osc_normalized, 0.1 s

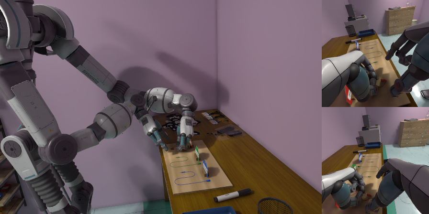R 549 53 55, 59 1 -81, -3 -100 -3, 61, tips 22 2 155, 22 112 155, 9 55 93. L 608 60 8, -37 -9 -92, -27 96 1, 0, tips 21 -50 132, 28 -65 137, 9 -56 79. Base. Camera 622 -949 535, -8 96 -28, 99 6 -8

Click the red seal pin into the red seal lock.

[0.001, 0.004, 0.000, -0.004, -0.010, -0.003, 0.06, 0.001, 0.010, -0.002, 0.000, -0.019, 0.001, 0.000, 0.000, 0.000, 0.000, 0.000, 0.000, 0.000, 0.000, 0.000, 1.00, 0.000, 0.000, 0.000, 0.000, 0.000, 0.000, 0.000, 0.000, 0.000, 0.000, 0.000, 0.000]
